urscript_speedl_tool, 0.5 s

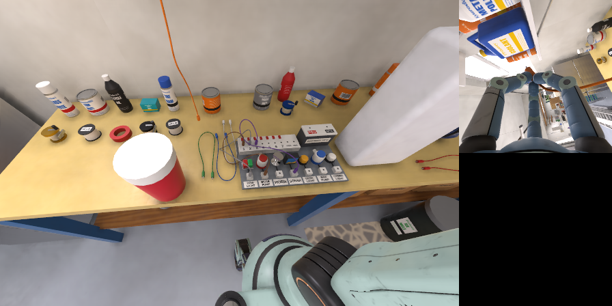R -136 -84 435, -74 8 67, -47 66 -58, 4, tips 0 -16 147, 9 -1 142, -6 0 142. Base. Head -5 55. Camera 639, 0 81 58, 100 0 0

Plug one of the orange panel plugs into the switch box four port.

speedl(in_tool([0.000, 0.000, 0.000, 0.00, 0.00, 0.00]), a=5)
rq_move(248)
set_thumb([0.000, 0.000, 0.000])
set_index([0.000, 0.000, 0.000])
set_middle([0.000, 0.000, 0.000])
set_base([0.001, 0.001, -0.001])
set_head([0.00, 0.00])
